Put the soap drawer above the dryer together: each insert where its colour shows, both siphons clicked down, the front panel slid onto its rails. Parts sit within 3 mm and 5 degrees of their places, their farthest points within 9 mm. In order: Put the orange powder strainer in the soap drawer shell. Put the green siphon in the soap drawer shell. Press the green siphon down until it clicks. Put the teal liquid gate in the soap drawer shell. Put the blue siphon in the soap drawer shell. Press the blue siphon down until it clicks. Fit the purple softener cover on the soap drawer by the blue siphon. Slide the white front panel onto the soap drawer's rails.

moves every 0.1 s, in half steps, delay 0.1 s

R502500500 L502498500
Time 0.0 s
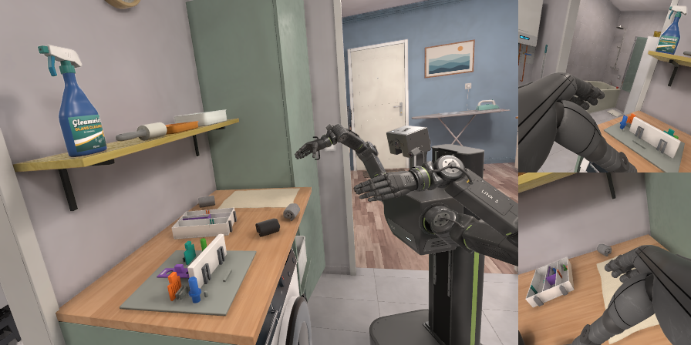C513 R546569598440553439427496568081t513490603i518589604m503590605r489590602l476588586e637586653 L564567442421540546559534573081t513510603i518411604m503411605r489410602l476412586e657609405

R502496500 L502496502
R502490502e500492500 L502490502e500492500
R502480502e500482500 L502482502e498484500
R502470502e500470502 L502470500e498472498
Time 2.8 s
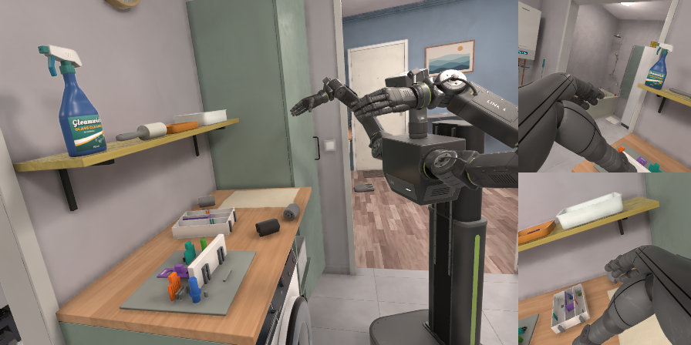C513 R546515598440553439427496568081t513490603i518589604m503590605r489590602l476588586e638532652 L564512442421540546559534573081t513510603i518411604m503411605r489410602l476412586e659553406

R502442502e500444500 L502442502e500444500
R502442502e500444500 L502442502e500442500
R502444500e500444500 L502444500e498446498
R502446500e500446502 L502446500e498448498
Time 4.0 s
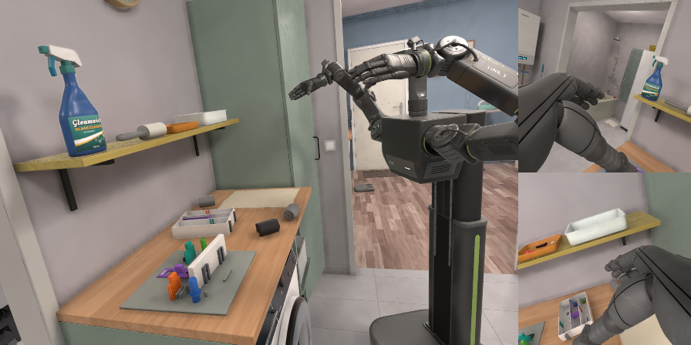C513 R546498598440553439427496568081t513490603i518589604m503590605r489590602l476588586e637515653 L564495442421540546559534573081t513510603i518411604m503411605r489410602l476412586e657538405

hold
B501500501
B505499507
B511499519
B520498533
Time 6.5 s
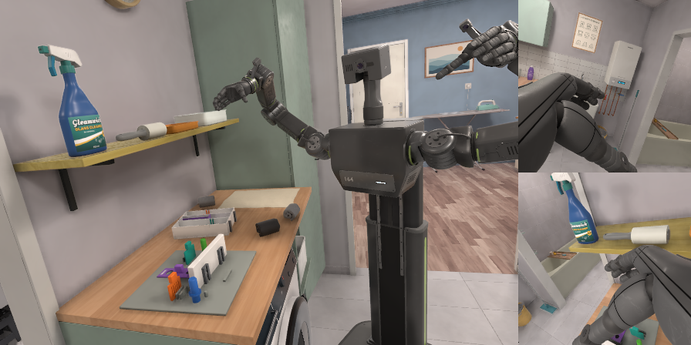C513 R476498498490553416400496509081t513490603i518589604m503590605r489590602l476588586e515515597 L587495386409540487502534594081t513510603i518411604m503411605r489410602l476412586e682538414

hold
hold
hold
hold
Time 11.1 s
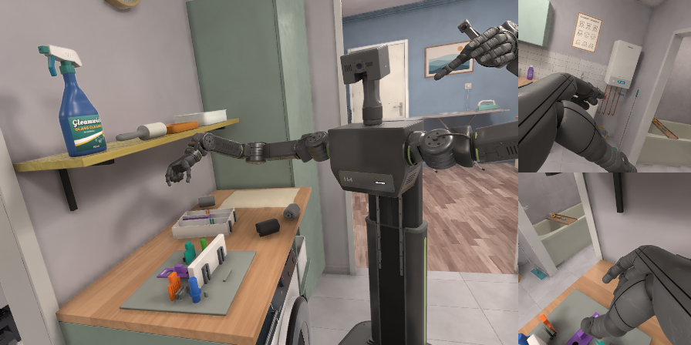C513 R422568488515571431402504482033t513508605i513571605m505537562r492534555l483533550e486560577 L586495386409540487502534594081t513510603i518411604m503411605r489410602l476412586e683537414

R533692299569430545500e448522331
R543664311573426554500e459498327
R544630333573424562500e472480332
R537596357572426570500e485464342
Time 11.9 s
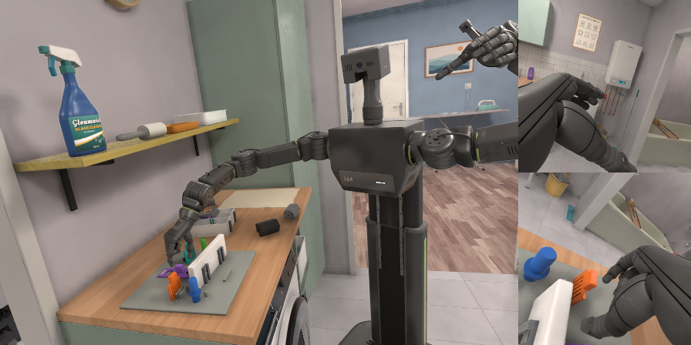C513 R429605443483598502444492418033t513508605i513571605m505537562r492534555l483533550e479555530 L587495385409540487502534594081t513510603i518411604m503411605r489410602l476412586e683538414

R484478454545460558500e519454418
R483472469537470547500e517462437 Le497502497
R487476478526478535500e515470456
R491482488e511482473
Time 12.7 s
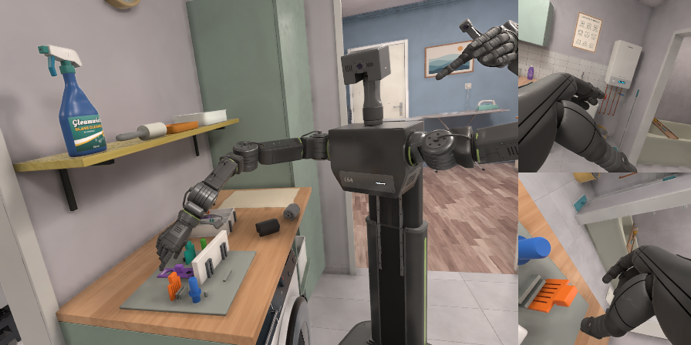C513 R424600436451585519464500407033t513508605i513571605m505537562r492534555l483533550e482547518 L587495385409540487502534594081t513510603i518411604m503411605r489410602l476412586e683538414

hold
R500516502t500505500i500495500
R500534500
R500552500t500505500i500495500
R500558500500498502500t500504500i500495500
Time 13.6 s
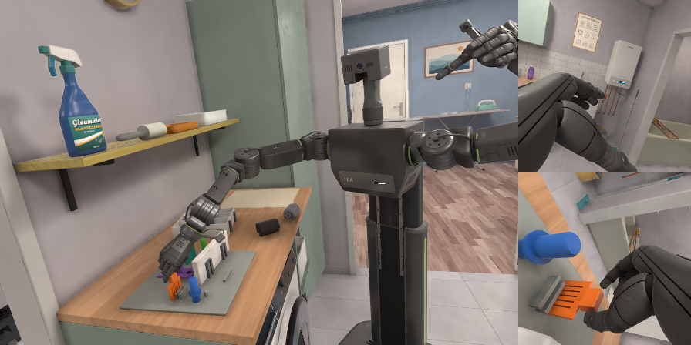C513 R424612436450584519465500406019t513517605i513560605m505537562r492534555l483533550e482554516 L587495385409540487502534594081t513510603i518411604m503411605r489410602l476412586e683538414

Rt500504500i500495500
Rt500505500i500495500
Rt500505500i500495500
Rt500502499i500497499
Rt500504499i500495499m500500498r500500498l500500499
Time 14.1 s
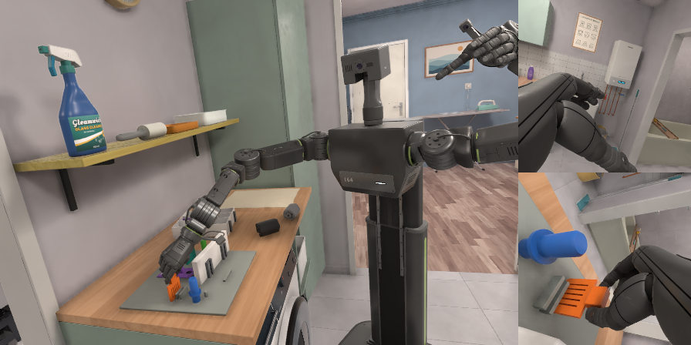C513 R424612436450584519465500406013t513521605i513556606m505537562r492534555l483533550e482554515 L587495385409540487502534594081t513510603i518411604m503411605r489410602l476412586e683538414

R501496504m500500497l500500498
R501492504t500507499i500494499r500500497
R501478504i501494499m500500497l500500498
R501462504
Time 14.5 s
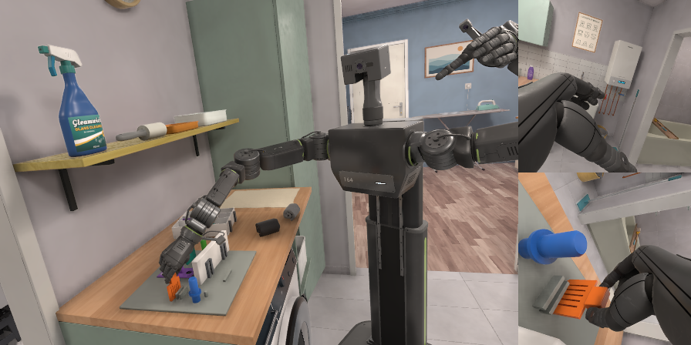C513 R424612436450584519465500406013t513521605i512555606m505537560r492534553l482533548e482554516 L587495385409540487502534594081t513510603i518411604m503411605r489410602l476412586e683538414

R501434504e497466507
R502412510r500501499l500501499e495454515
R501400533e490442541
R501404561500498500500
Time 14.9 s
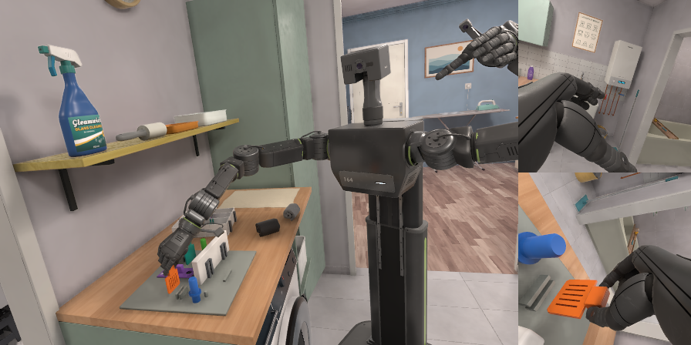C513 R424602436450584519465500406013t513521605i513556606m505537558r492534552l482533547e481547519 L587495385409540487502534594081t513510603i518411604m503411605r489410602l476412586e682538414

R501426598500496498500
R501454627500494498500
R499478648500492498500
R501490655500492500500
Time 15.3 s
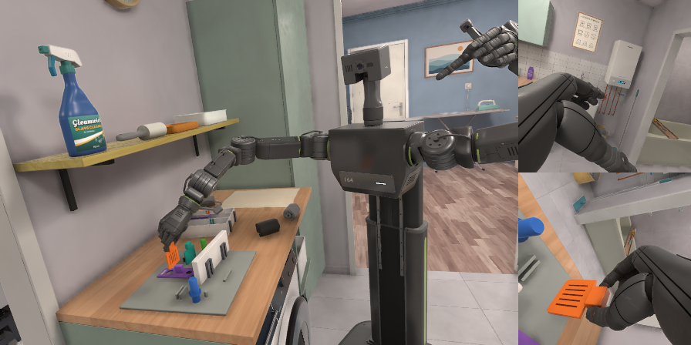C513 R424591450449584518467500406013t513521605i513556606m505537558r492535551l482534546e478542537 L587495385409540488502534594081t513510603i518411604m503411605r489410602l476412586e683538414

R501496657500492500500
R501498657500492498500
R501500657500492498500e529514643
R501500657500492498500e540516641
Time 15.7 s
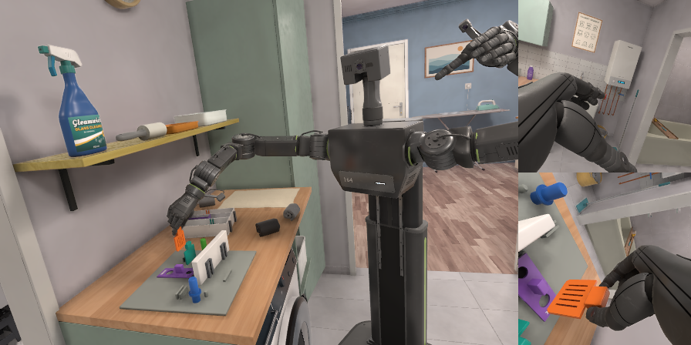C513 R423591473449584515471500404013t513521605i513556606m505537558r492535551l482534546e480544561 L587495386409540488502534594081t513510603i518411604m503411605r489410602l476412586e683538414

R501500657500492500500e549520635
R501502657502492500500
R501502657502492500500
R501500657500492498500
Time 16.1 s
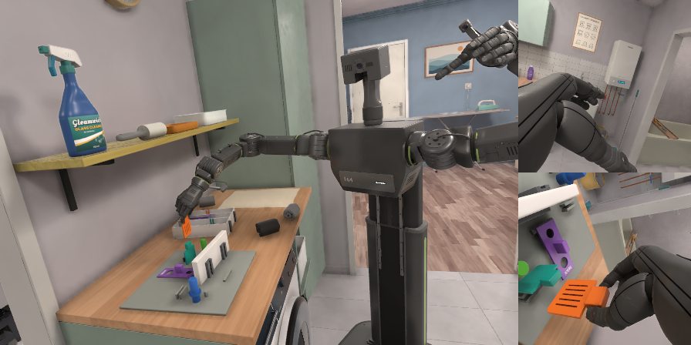C513 R423591497448584513476500403013t513521605i513556606m505537558r492535551l482534546e488547581 L587495386409540488502534594081t513510603i518411604m503411605r489410602l476412586e682538414

R501500657500492498500
R499500658500492500500
R499500658500492500500
R499498658500492500500
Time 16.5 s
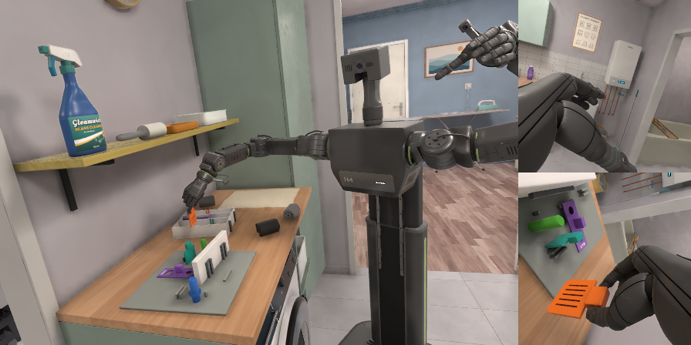C513 R423591521448585510480500402013t513521605i513556606m505537558r492535551l482534546e500553596 L587495386409540488502534594081t513510603i518411604m503411605r489410602l476412586e682538414

R501498657500492500500e572538560
R501498655502492500500e566538549
R502500655502492500500
R502500653502492500500
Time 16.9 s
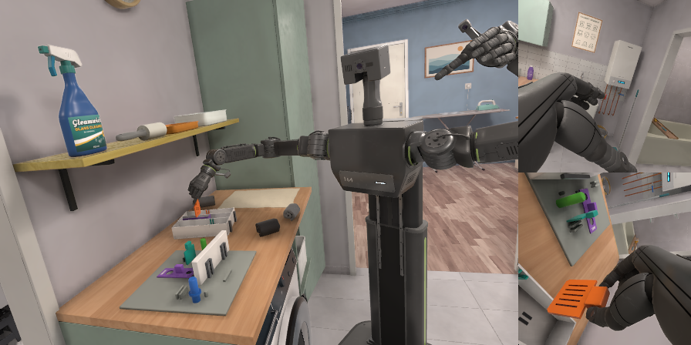C513 R423591545448585508484500401013t513521605i513556606m505537558r492535551l482534546e511559605 L587495386409540488502534594081t513510603i518411604m503411605r489410602l476412586e683538414

R501502649500492500500
R501508639500492500500
R501522610
R501538580500496500500
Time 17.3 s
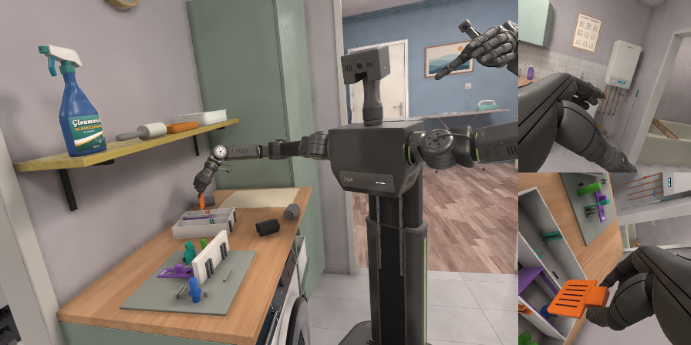C513 R423591567447585506489500401013t513521605i513556606m505537558r492535551l482534546e517562608 L587495386409540488502534594081t513510603i518411604m503411605r489410602l476412586e683538414

R502546547
R501546524
R502532510
hold
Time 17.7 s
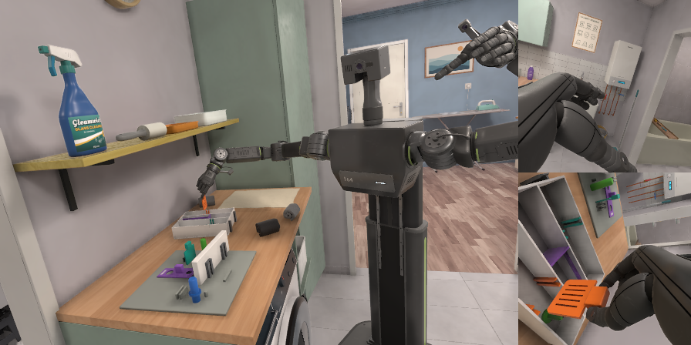C513 R423598575447585505490499400013t513521605i513556606m505537558r492535551l482534546e518563609 L587495386409540487502534594081t513510603i518411604m503411605r489410602l476412586e683538414

R502506502
hold
hold
hold
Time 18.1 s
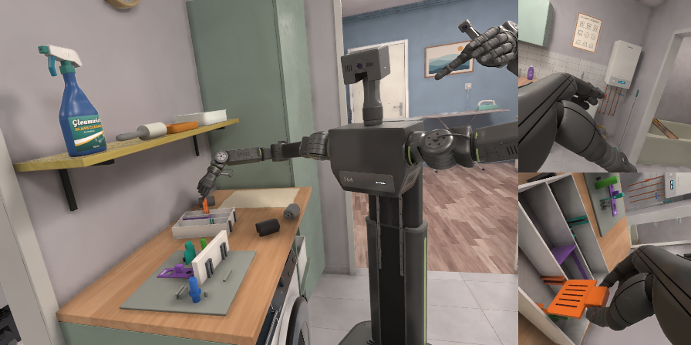C513 R423600575447585505490500401013t513521605i513556606m505537558r492535551l482534546e518564609 L587495386409540487502534594081t513510603i518411604m503411605r489410602l476412586e683538414

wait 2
R502498498
hold
Rt501506499r500500499
R502498500
hold
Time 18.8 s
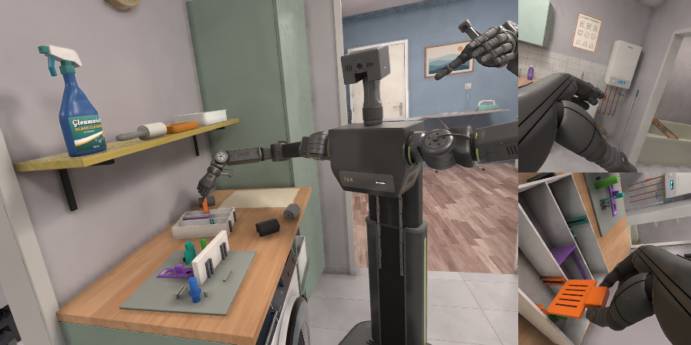C513 R423600575447585505490500401013t513521605i513556606m505537558r492535551l482534546e518564609 L587495386409540487502534594081t513510603i518411604m503411605r489410602l476412586e683538414

hold
R502504502
R500510502498502500500
R500520502
R500530500e502514498
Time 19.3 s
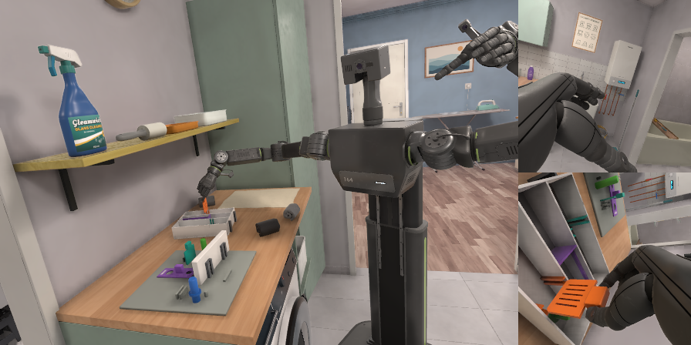C513 R423601575447585505490499401013t513521605i513556606m505537558r492535551l482534546e518564609 L587495386409540487502534594081t513510603i518411604m503411605r489410602l476412586e683538414

R502542500
R502550500
R502550500
R502544500
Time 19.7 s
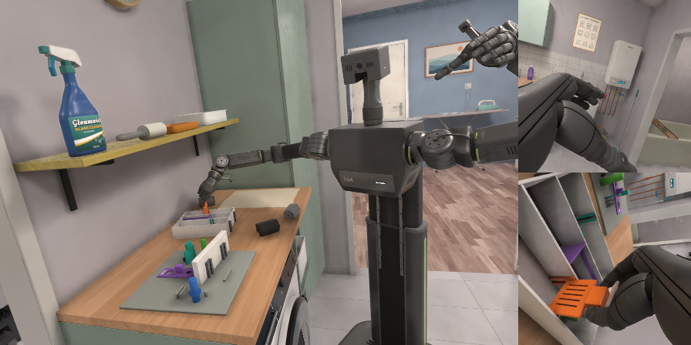C513 R422607575447585505489499401013t513521605i513556606m505537558r492535551l482534546e518566608 L587495386409540487502534594081t513510603i518411604m503411605r489410602l476412586e683538414

R502534500
R502526500
R502516500
R502508500
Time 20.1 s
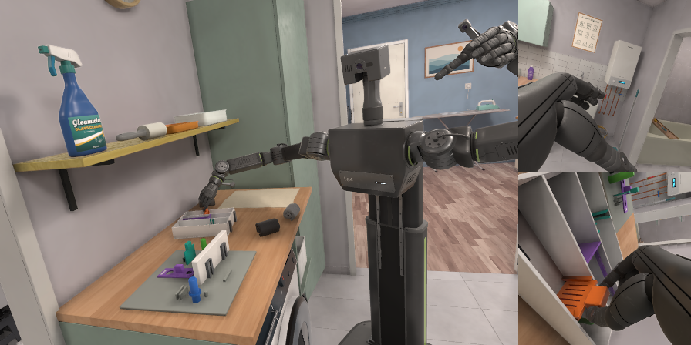C513 R422613575447585505489499401013t513521605i513556606m505537558r492535551l482534546e518567608 L587495386409540487502534594081t513510603i518411604m503411605r489410602l476412586e683538414

hold
hold
hold
hold
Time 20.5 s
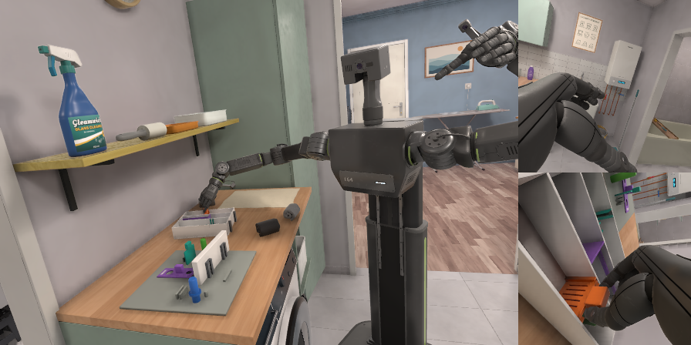C513 R423614575447585505489499401013t513521605i513556606m505537558r492535551l482534546e518567608 L587495386409540487502534594081t513510603i518411604m503411605r489410602l476412586e683538414

Rt500504499i500495498
R502502502t500501500i500498500
R502500502t500499500i500501500
Rt500499500i500502500
R500496500t500498500i500502500
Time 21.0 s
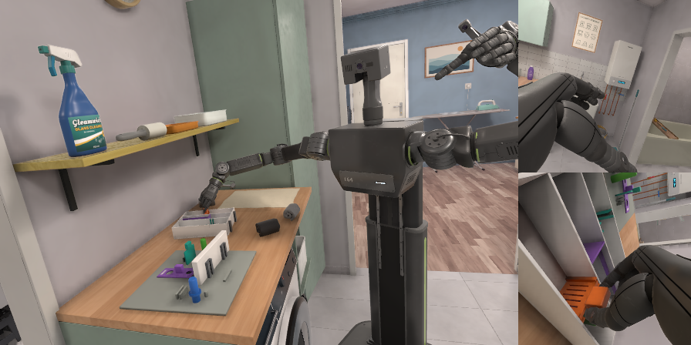C513 R423614575447585505489499401015t512520605i513557606m505537558r492535551l482534546e518567608 L587495386409540487502534594081t513510603i518411604m503411605r489410602l476412586e683538414

R500492500t500497500i500502500
R500480500t500495500i500507500m500500501r500500501l500500501
R502466498t500491500i500510500m500500502r500500502
R502444491t500494500m500499503l500499502
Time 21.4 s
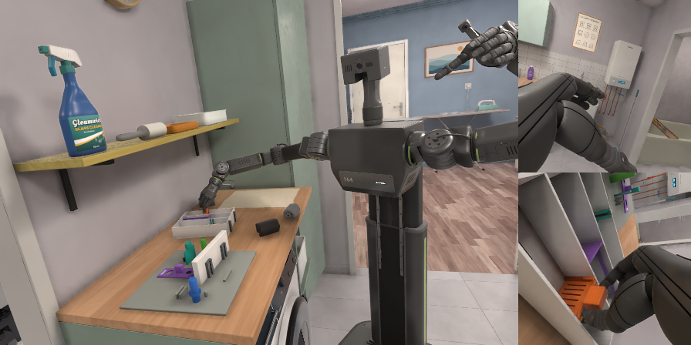C513 R422612575447585505489499401023t512515605i513564606m505537559r492535552l482534547e518566608 L586495386409540487502534594081t513510603i518411604m503411605r489410602l476412586e683538414

R506428478500502500500i500504500m500500503r500500502l500499502
R511432447500506502500l501499502
R516446413501510504500m500501502r500500502
R520468385501512506500m500500501e494482499
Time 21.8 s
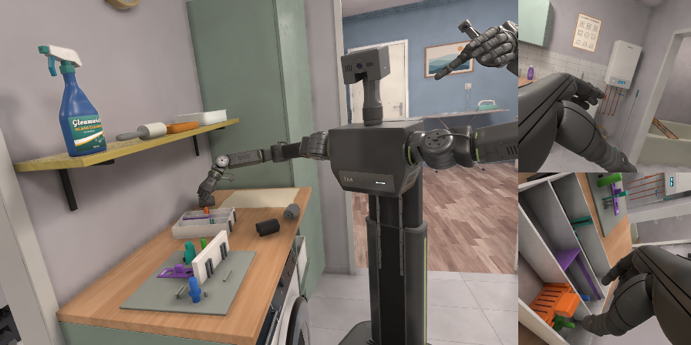C513 R423602569447585506487499401029t512511605i513567606m505537562r492535554l482533549e518564609 L587495386409540487502534594081t513510603i518411604m503411605r489410602l476412586e683538414

R523482368501512506500l500500501e482480494
R524492362501514506500r500499501e470478486
R525496358499514506500e459476478
R525498358499514506500e451476472
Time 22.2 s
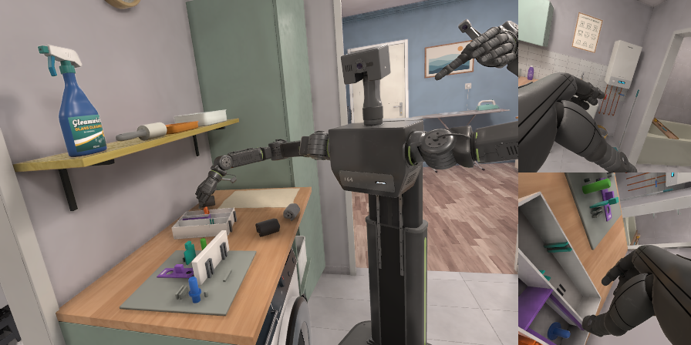C513 R426600549445583512479501402029t512511605i513567606m505537562r492534555l482533550e515560607 L587495386409540487502534594081t513510603i518411604m503411605r489410602l476412586e683538414

R527498357499512506500
R527498357499512506500
R527498357499514506500
R525498358501514506500
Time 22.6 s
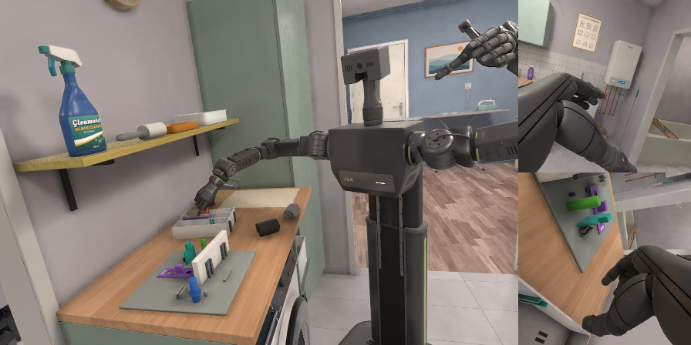C513 R430600527444581517472501404029t512511605i513567606m505537562r492534555l482533550e505556601 L587495386409540487502534594081t513510603i518411604m503411605r489410602l476412586e683538414

R525500358501514506500
R525498360501514506500
R526500362499514506500
R524502372499514506500e428466384
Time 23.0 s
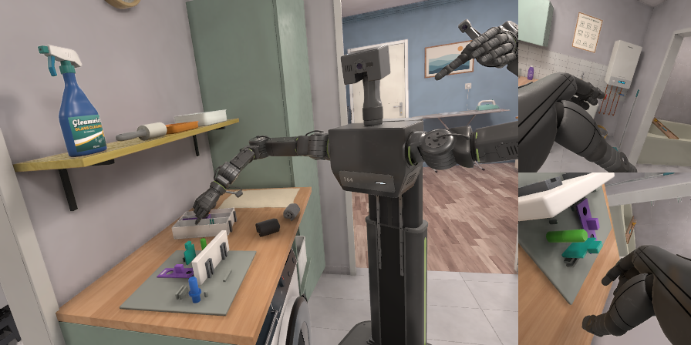C513 R433600505443579522465501406029t512511605i513567606m505537562r492534555l482533550e492550586 L586495386409540487502534594081t513510603i518411604m503411605r489410602l476412586e683538414

R521506387499512504500e440472392
R515512415499508504500e457478413 Le498500498
R511518445
R506514470
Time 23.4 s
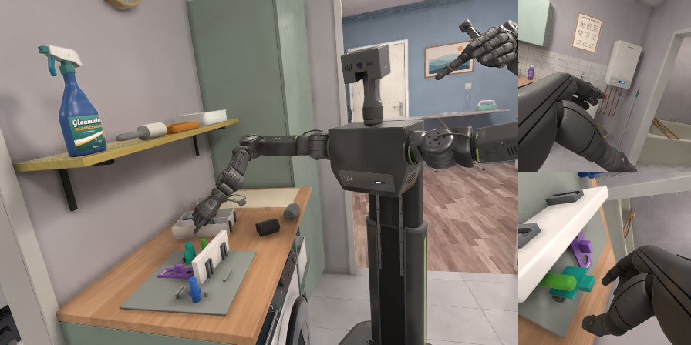C513 R435602490443578525460500408029t512511605i513567606m505537562r492534555l482533550e484547572 L587495385409540487502534594081t513510603i518411604m503411605r489410602l476412586e682538414

R506508489500502500500
hold
hold
hold
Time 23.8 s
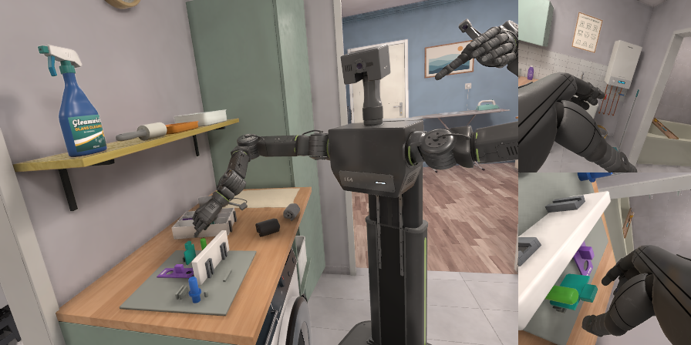C513 R436603488443578526459500409029t512511605i513567606m505537562r492534555l482533550e483547570 L587495386409540487502534594081t513510603i518411604m503411605r489410602l476412586e682538414

hold
hold
hold
R499498504
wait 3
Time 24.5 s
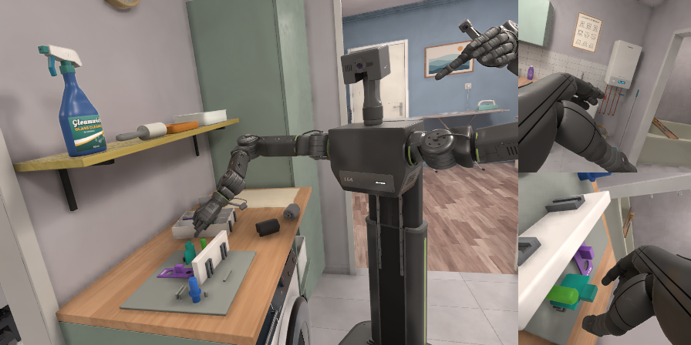C513 R436603489443578526459500409029t512511605i513567606m505537562r492534555l482533550e483547570 L587495386409540487502534594081t513510603i518411604m503411605r489410602l476412586e682538414

hold
R500512502t500505500i500494500
R501528504500500502500
R501542504t500505500i500494500
R503548503t500505500i500492500
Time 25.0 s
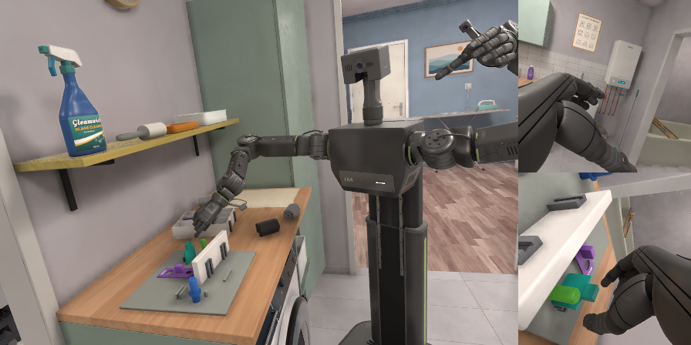C513 R435605489443578526459500409022t512515605i513563606m505536562r492534555l482533550e483548569 L587495386409540487502534594081t513510603i518411604m503411605r489410602l476412586e682538414

R502544502t500505500i500492500
R502536502t500505500i500492500
R502522502t500505499i500492499
Rt500505500i501492500
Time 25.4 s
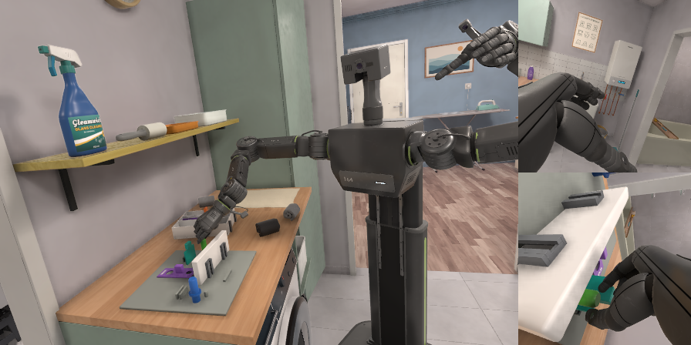C513 R435612489442577526459500409013t512520605i513554606m505536562r492534555l482533550e482550568 L587495386409540487502534594081t513510603i518411604m503411605r489410602l476412586e682538414

Rt500505500i501493500
R500502502t501502500i501497499
R500502502t501505498i501494497m500500498r500500498l500500498
Rm500500497
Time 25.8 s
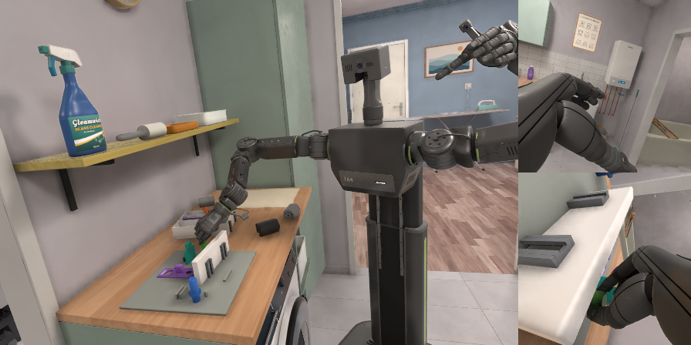C513 R436613489442577526459500409009t512522605i513550606m505536562r492534555l482533550e482550568 L587495386409540487502534594081t513510603i518411604m503411605r489410602l476412586e682538414

Rt501509498i501491498r500500497
R500496502m500500497l501500498
R500492502
R500480502t502508499m500500498r500501498
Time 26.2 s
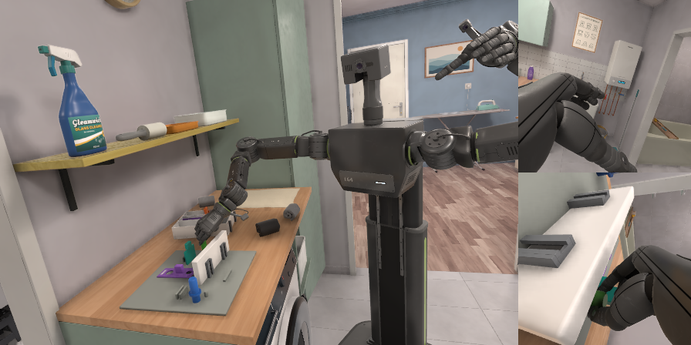C513 R436613489442577526459500409008t512523604i513550606m505537558r492534552l482533548e482550568 L587495386409540487502534594081t513510603i518411604m503411605r489410602l476412586e682538414

R500466502
R499442506
R497420517l500501499
R490412541500498500500
